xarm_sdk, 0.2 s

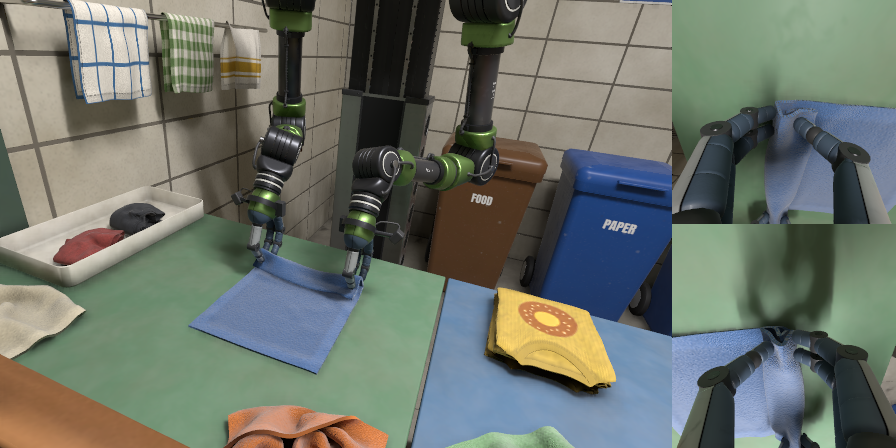R 363 -119 840, -4 0 -100, -100 0 4, 20, tips 0 -20 145, 12 17 146, -12 18 146. L 362 93 839, -3 0 -100, 100 0 -3, 19, tips 0 19 145, 12 -17 146, -12 -18 146. Base. Camera 1011 264 1273, -86 -29 -43, -36 93 8
right.set_servo_cartesian([363.0, -119.3, 839.9, 177.9, -0.1, -90.2])
right.set_gripper_position(133)
right.move_thumb(0.0, -19.6, 145.3)
right.move_index(11.5, 17.0, 146.3)
right.move_middle(-11.5, 17.5, 146.2)
left.set_servo_cartesian([361.8, 92.9, 838.8, -178.1, -0.1, 89.8])
left.set_gripper_position(131)
left.move_thumb(0.0, 19.2, 145.2)
left.move_index(11.5, -16.9, 146.4)
left.move_middle(-11.5, -17.6, 146.2)
base.move(0.0, 0.0, 0.0)

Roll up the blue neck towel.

right.set_servo_cartesian([355.2, -119.2, 851.3, 180.2, -0.1, -90.2])
right.set_gripper_position(200)
right.move_thumb(0.0, -23.0, 145.4)
right.move_index(11.5, 22.4, 146.5)
right.move_middle(-11.5, 22.6, 146.3)
left.set_servo_cartesian([354.5, 93.0, 850.2, -180.1, 0.0, 89.8])
left.set_gripper_position(192)
left.move_thumb(0.0, 23.7, 145.8)
left.move_index(11.5, -22.9, 146.5)
left.move_middle(-11.5, -22.4, 146.6)
base.move(0.2, 0.0, 0.0)
